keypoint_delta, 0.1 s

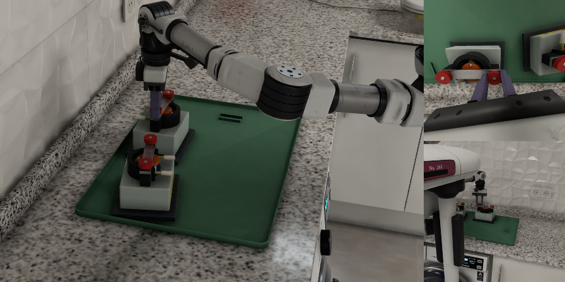R -93 735 1471, 0 100 0, -1 0 -100, 27. Base. Camera 1762, 2 48 88, 100 -5 0

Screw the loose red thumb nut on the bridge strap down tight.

R499498500527499505474500499 B500500500
